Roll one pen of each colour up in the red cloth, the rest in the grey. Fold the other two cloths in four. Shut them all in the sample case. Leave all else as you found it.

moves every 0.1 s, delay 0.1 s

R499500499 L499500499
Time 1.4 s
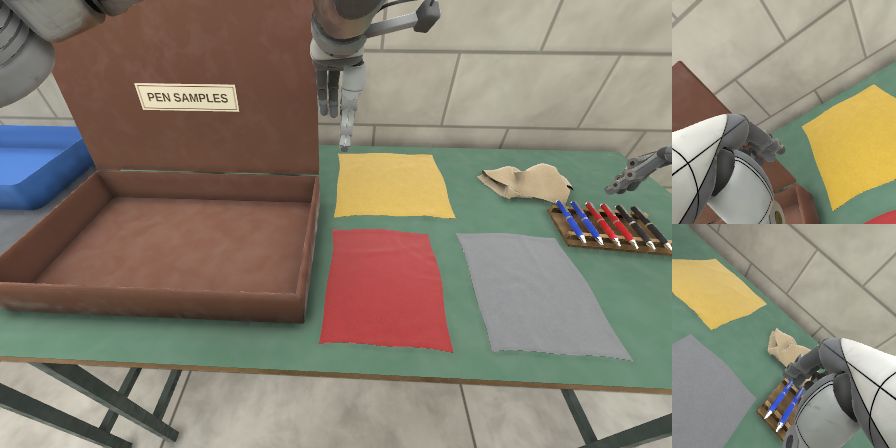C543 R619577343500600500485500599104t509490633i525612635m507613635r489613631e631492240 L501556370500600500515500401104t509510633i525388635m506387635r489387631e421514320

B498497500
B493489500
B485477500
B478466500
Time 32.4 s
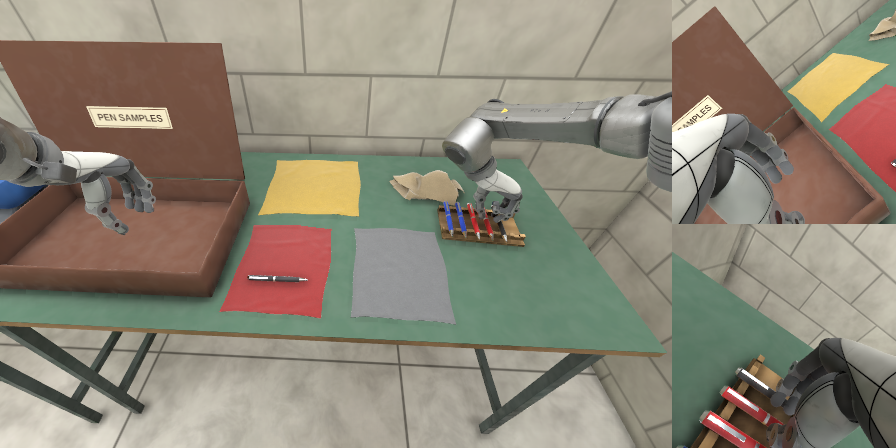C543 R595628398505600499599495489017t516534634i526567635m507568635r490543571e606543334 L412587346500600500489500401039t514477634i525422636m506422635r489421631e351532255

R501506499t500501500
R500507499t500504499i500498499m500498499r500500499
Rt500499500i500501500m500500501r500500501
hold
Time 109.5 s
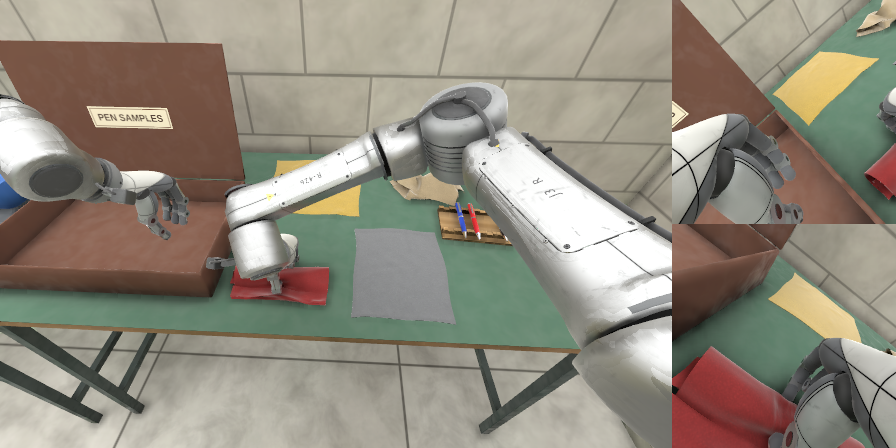C543 R467639355500600500505500600022t515522622i518573624m507547571r489544563e541548346 L419602355500600500482500402025t515470635i525429635m507429635r489428631e354539268

Rt500509499m500501497
Rt500509499r500501499
Rt501513498i502486495r500501500
Rt501516497i502483493
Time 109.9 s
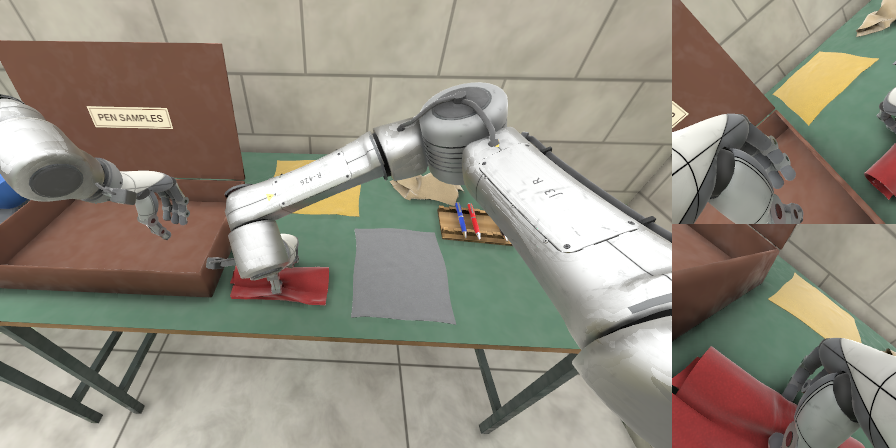C543 R467639355500600500505500600023t515522622i518573624m507548568r489546561e541548346 L419602355500600500482500402025t515470635i525429635m507429635r489428631e354539268

Rt501517497r500501500
Rt501517496i503483493
Rt501517496
Rt501517496
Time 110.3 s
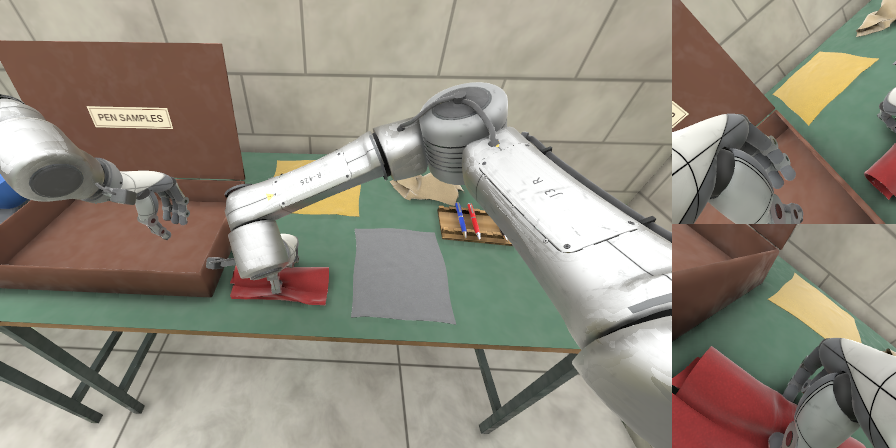C543 R467639355500600500505500600022t515522622i518572623m507548568r489547561e541548346 L419602355500600500482500402025t515470635i525429635m507429635r489428631e354539268

Rt501517497
Rt501517497
Rt501517497
Rt501517497
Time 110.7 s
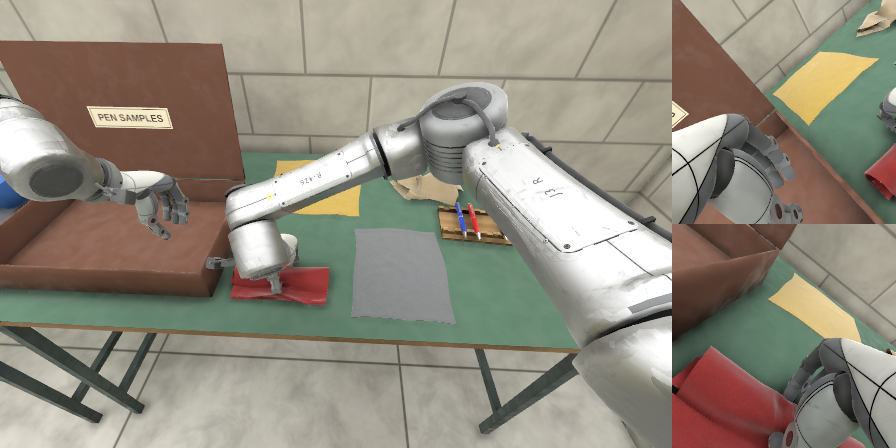C543 R467639355500600500505500600022t515522622i518572623m507548568r489547561e541548346 L419602355500600500482500402025t515470635i525429635m507429635r489428631e354539268

Rt501517496
R501502499t501517496
R501500499t501517496
R501499499t501517497
R501498499t501516497
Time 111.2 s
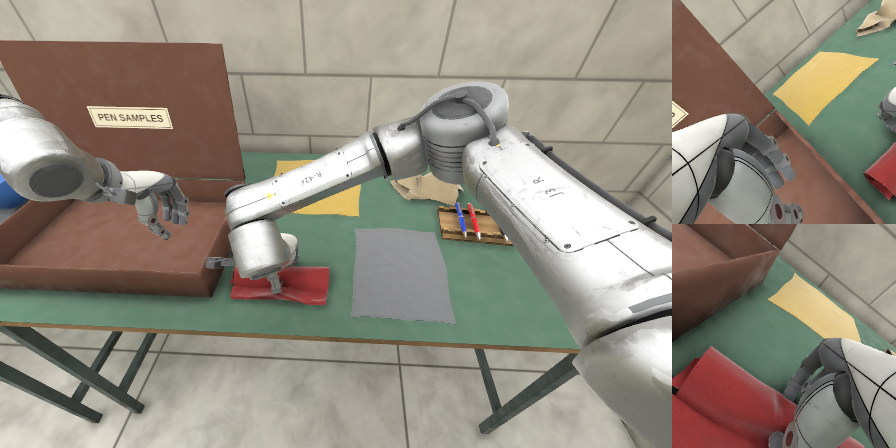C543 R467639355500600500505500600021t515523621i518572623m507548568r489547561e541548346 L419602355500600500482500402025t515470635i525429635m507429635r489428631e354539268

R500499499t501516497
R500498499t501516497
R501498499t501516496
R501499499t501514497i502487495
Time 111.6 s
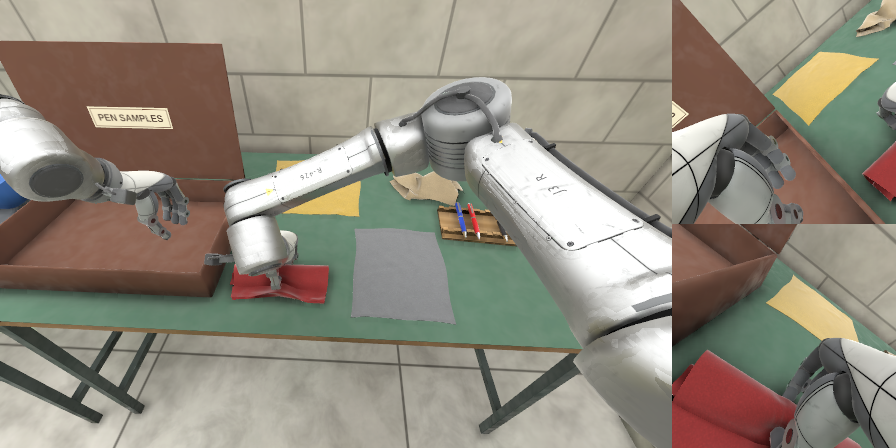C543 R467637355500600500505500600008t517531620i519562620m507548568r489547561e541547346 L419601355500600500482500402025t515470635i525429635m507429635r489428631e354539269

R501498499t500509499i501492499
Rt500508499i501492499
Rt500508499i501492499
Rt500509498i501491497
